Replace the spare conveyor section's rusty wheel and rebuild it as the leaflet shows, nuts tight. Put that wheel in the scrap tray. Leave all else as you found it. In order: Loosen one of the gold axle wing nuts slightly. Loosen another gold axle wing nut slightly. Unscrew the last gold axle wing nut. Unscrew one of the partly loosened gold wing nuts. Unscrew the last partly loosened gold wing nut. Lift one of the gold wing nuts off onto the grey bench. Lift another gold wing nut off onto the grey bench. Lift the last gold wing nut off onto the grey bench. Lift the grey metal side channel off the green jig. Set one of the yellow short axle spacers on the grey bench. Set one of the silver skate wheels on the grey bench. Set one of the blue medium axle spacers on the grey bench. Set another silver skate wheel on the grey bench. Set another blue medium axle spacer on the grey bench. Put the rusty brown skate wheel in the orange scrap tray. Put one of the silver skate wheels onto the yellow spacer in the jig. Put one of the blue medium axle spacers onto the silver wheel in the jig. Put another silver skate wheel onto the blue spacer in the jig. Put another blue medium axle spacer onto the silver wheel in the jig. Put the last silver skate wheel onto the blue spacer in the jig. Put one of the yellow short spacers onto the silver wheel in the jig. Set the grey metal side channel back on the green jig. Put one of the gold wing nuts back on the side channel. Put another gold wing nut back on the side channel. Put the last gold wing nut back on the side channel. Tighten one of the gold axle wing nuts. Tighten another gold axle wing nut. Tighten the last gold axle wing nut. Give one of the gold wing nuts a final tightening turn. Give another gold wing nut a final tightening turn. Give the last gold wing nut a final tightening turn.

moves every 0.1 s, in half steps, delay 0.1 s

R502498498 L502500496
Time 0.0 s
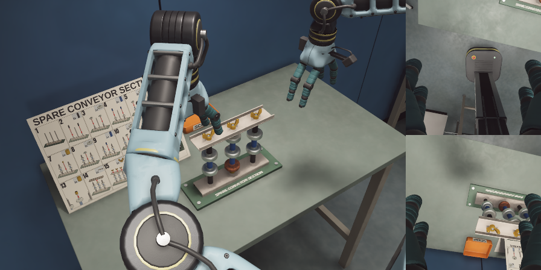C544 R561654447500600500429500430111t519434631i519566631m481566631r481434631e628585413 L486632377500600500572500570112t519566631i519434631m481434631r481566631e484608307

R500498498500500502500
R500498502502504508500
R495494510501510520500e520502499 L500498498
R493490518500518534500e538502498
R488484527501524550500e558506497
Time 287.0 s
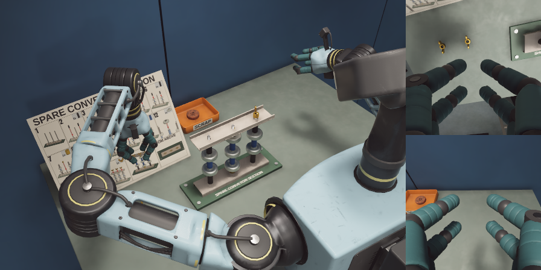C544 R566670505452544576585500553029t519477631i519523631m481524631r481477631e635700431 L448688422500600500594500535015t519515631i519485631m481485631r481515631e446639346

L490626491500484500500
L492626494500484500500
L492626494502484500500
L492624494502484500500
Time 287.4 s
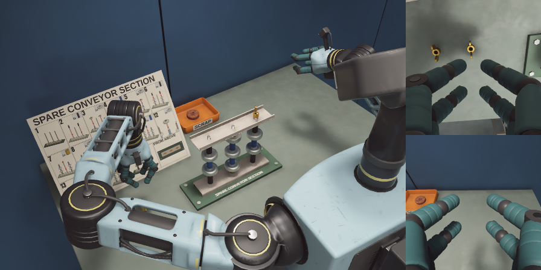C544 R566670505452544576585500553029t519477631i519523631m481524631r481477631e635700431 L446710421500600499590500544015t519515631i519485631m481485631r481515631e445645345

L494606494502486500500
L498582494502488500500
L500548496
hold
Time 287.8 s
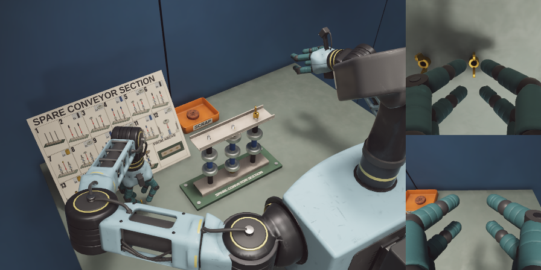C544 R566670505452544576585500553029t519477631i519523631m481524631r481477631e635700431 L445727420501600499586500550015t519515631i519485631m481485631r481515631e445652346

hold
hold
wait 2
L502498500
L504498502
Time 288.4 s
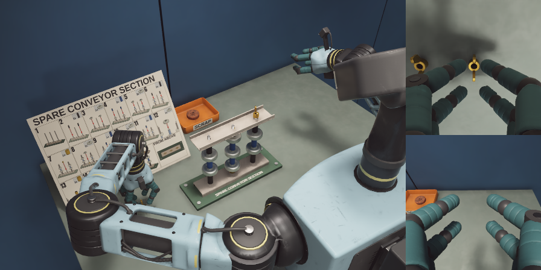C544 R566670505452544576585500553029t519477631i519523631m481524631r481477631e635700431 L445730420501600500586500551015t519515631i519485631m481485631r481515631e445653346

hold
L502498500
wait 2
L500514498
L500528498
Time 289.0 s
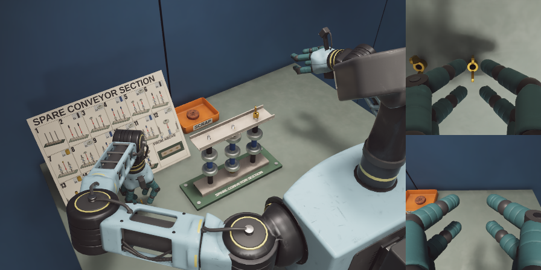C544 R566670505452544576585500553029t519477631i519523631m481524631r481477631e635700431 L445729421501600500586500551015t519515631i519485631m481485631r481515631e445653347

L500538498
L500538498500500502500
L500526496
L502514496
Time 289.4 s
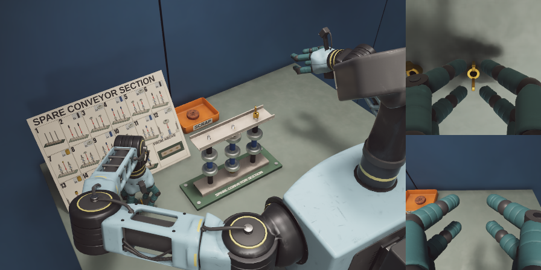C544 R566670505452544576585500553029t519477631i519523631m481524631r481477631e635700431 L445735421500600500586500551015t519515631i519485631m481485631r481515631e445655348

hold
hold
hold
Lt500495500i500505500m500504500r500495500
hold
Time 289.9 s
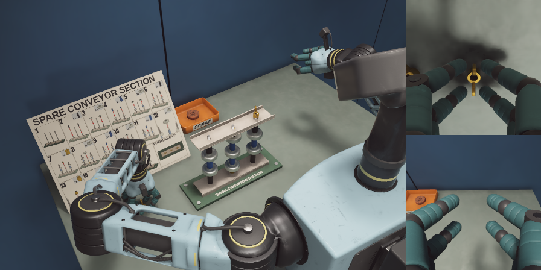C544 R566670505452544576585500553029t519477631i519523631m481524631r481477631e635700431 L445737421500600500586500551015t519515631i519485631m481485631r481515631e446656348

Lt500495500i500505500m500504500r500495500
Lt500495500i500505500m500504500r500494500
Lt500495500i500505500m500504500r500494500
Lt500495500i500505500m500504500r500494500
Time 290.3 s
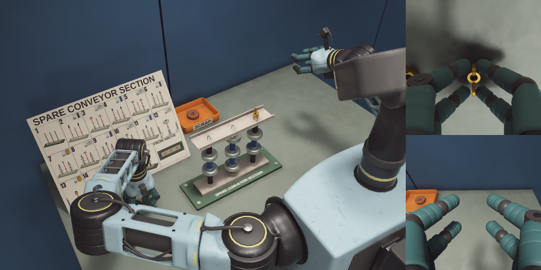C544 R566670505452544576585500553029t519477631i519523631m481524631r481477631e635700431 L445737421500600500586500551004t519510631i519490631m481489631r481510631e446656348

Lt500499500i500501500m500501500r500499500
Lt500496497i500508496m500506497r500493496
Lt500492495i500514493m500512494r500487493
Lt500489494i500517491m500516492r500483491
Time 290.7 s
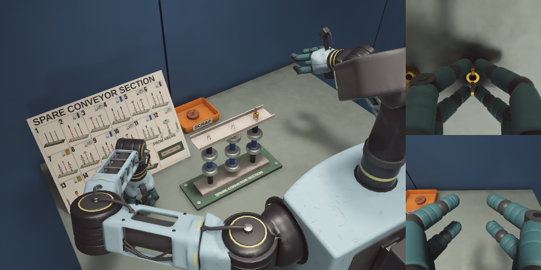C544 R566670505452544576585500553029t519477631i519523631m481524631r481477631e635700431 L445737421500600500586500551000t519508631i519492631m481491631r481507631e446656348

L502484498r500485492
L502460498
L502430500500494500500t500490496e496472492
L504404500500482500500e499460490
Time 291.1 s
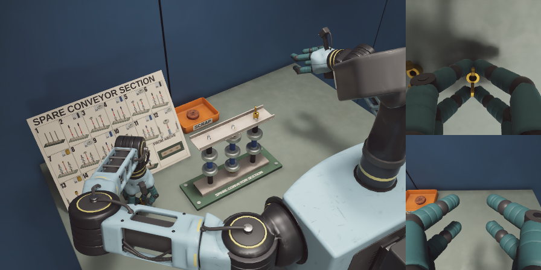C544 R566670505452544576585500553029t519477631i519523631m481524631r481477631e635700431 L445733421500600500586500551000t519507630i519492631m481491630r481506631e445655348

L506384500500468500500
L508372500500456500500
L510366503500448500500
L510364503498444498500
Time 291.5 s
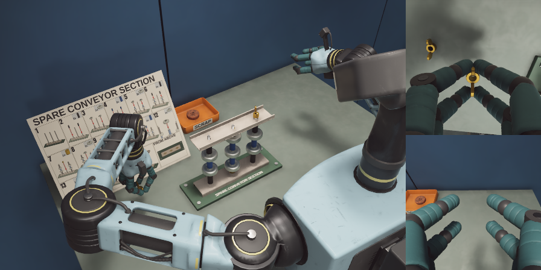C544 R566670505452544576585500553029t519477631i519523631m481524631r481477631e635701431 L446713421499600501574500567000t519507631i519492631m481491630r481506631e445648345

L510364503498442498500
L510366503498442500500
L518372505498444500500
L529382512498444500500e516450527
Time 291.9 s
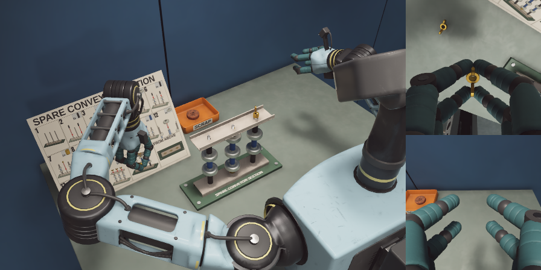C544 R566670505452544576585500553029t519477631i519523631m481524631r481477631e635701431 L447690422500600500547500589000t519507631i519492631m481491630r481506631e446641344

L551406521498446500500
L576434532500446500500
L598464542500450500500
L614484547500452500500
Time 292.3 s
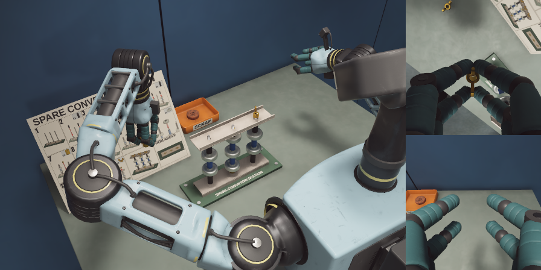C544 R566670505452544576585500553029t519477631i519523631m481524631r481477631e635700431 L457674426500600500515500599000t519507631i519492631m481491630r481506631e448633349

L621496551500454500500
L623500551500456500500
L623502551500456498500e550480577
L623502551500456498500e556480575
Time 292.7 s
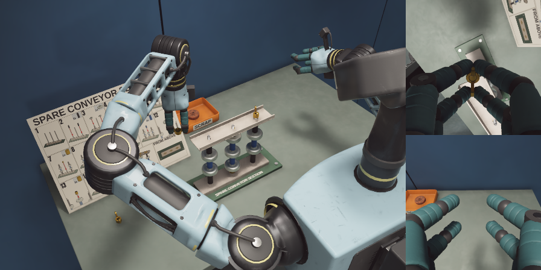C544 R566670505452544576585500553029t519477631i519523631m481524631r481477631e635700431 L478673435499600500487500599000t519507631i519492631m481491630r481506631e454630361

L623502551502456498500e562482574
L623502551502456500500
L613504549502458500500
L596504542502462498500
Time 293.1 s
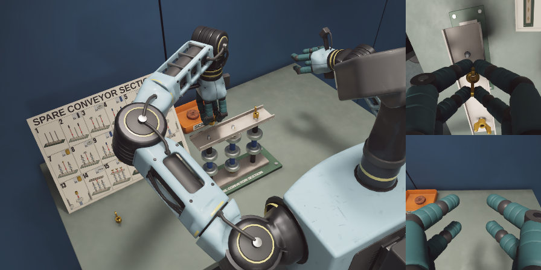C544 R566670505452544576585500553029t519477631i519523631m481524631r481477631e635700431 L499674445499600499461500592000t519507631i519492631m481491630r481506631e465626374

L571514528502472498500
L543528517
L522532507
L506522500
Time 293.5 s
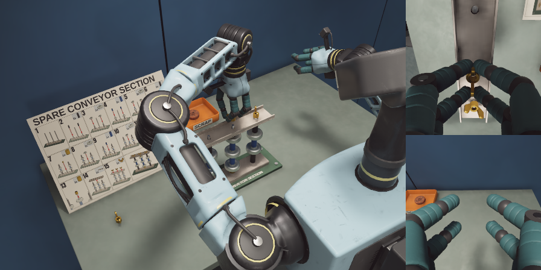C544 R566670505452544576585500553029t519477631i519523631m481524631r481477631e635700431 L512677450500600499447500585000t519507631i519492631m481491630r481506631e474626383

L500508498
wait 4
L498500496
hold
L498500494
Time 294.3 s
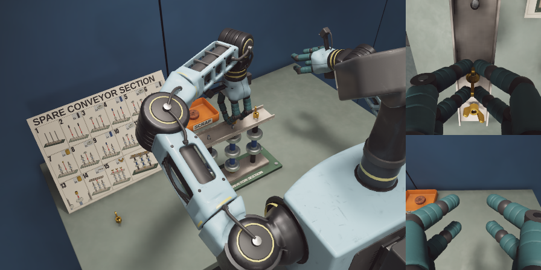C544 R566670505452544576585500553029t519477631i519523631m481524631r481477631e635700431 L512679450500600500447500585000t519507631i519492631m481491630r481506631e474627383

hold
hold
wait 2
L498502500
L498506500
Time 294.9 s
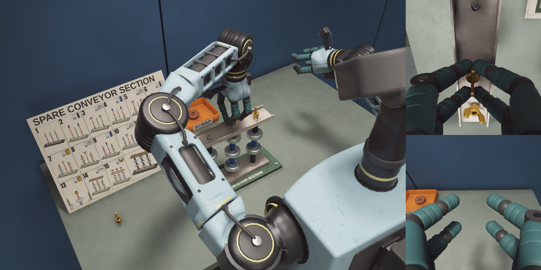C544 R566670505452544576585500553029t519477631i519523631m481524631r481477631e635700431 L512679450500600500447500585000t519507631i519492631m481491630r481506631e474627383

L498510500
L498510498
L498510498
L498510498
